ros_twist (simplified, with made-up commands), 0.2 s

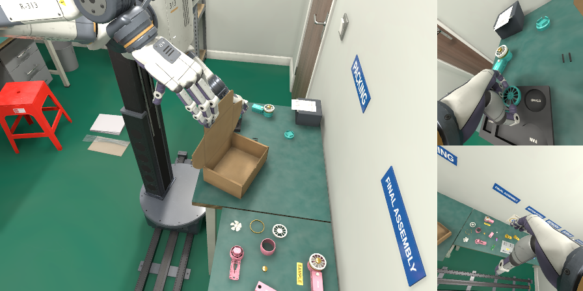R 379 -472 607, 0 0 -100, 100 0 0, 96, tips 15 -12 123, 21 106 124, 4 106 125, -13 107 122, -28 104 102. L 292 177 25, 0 -1 -100, -71 -71 1, 28, tips 16 -18 107, 16 -77 108, 7 -45 63, -10 -43 57, -22 -41 52. Base. Camera 594 -854 965, -24 64 -73, 93 36 1

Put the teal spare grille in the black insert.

right_twist: {linear: {x: 0.000, y: 0.000, z: 0.000}, angular: {x: 0.00, y: 0.00, z: 0.00}}
right_gripper: {position: 0.096}
right_thumb: {thumb_x: 0.000, thumb_y: 0.000, thumb_z: 0.000}
right_index: {index_x: 0.000, index_y: 0.000, index_z: 0.000}
right_middle: {middle_x: 0.000, middle_y: 0.000, middle_z: 0.000}
right_ring: {ring_x: 0.000, ring_y: 0.000, ring_z: 0.000}
right_little: {little_x: 0.000, little_y: 0.000, little_z: 0.000}
left_twist: {linear: {x: -0.016, y: 0.016, z: -0.015}, angular: {x: 0.05, y: -0.03, z: 0.00}}
left_gripper: {position: 0.013}
left_thumb: {thumb_x: 0.000, thumb_y: 0.000, thumb_z: 0.000}
left_index: {index_x: 0.000, index_y: 0.000, index_z: 0.000}
left_middle: {middle_x: 0.000, middle_y: 0.000, middle_z: 0.000}
left_ring: {ring_x: 0.000, ring_y: 0.000, ring_z: 0.000}
left_little: {little_x: 0.000, little_y: 0.000, little_z: 0.000}
cmd_vel: {linear: {x: 0.000, y: 0.000}, angular: {z: 0.00}}
